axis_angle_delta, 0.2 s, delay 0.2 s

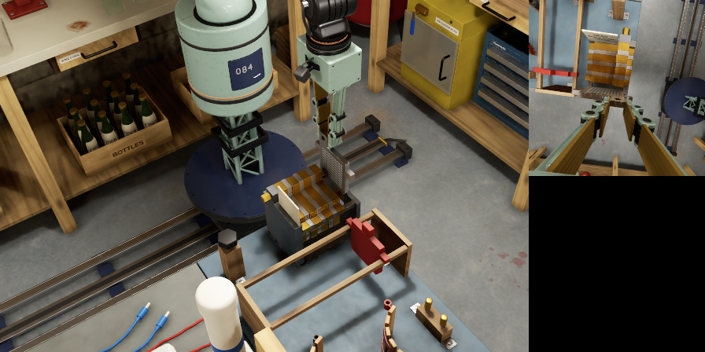R 740 -110 268, 1 0 -100, -100 0 -1, 29. Base. Camera 1597 -715 1227, -62 31 -72, 52 85 -8

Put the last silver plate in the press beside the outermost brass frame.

position: 0.0 -1.0 -6.1; rotation: 0.20 -0.98 0.08 0.2; gripper: 1.8
base: 0.0 0.0 0.0
